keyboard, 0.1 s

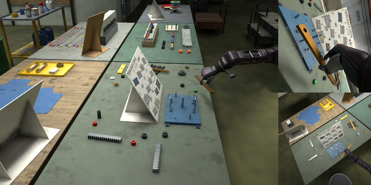R 343 617 1277, -13 91 39, -99 -8 -14, 6, tips 13 26 104, 13 51 105, 6 38 53, -9 36 47, -18 35 43. Base. Camera 739, -1 46 89, 100 2 0

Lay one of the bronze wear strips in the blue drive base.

> a18 s17 e3 x6
